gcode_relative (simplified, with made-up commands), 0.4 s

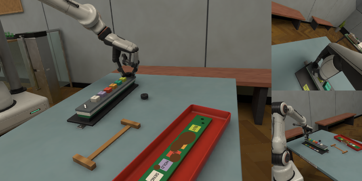R 484 435 921, -1 0 -100, 77 64 -1, 10, tips 19 45 176, 22 91 177, 9 61 93, -14 58 83, -30 58 75. Base. Camera 1041 -253 1182, -56 74 -37, 82 57 -9

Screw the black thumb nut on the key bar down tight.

G91 G1 X0.1 Y0.5 Z0.6 A0.0 B-0.1 C-13.7 S0.0
M100 (thumb) 1.4 0.3 -0.1
M100 (middle) 0.0 1.7 -2.2
M100 (ring) -1.0 2.0 -2.2
M100 (little) -0.6 1.2 -2.8
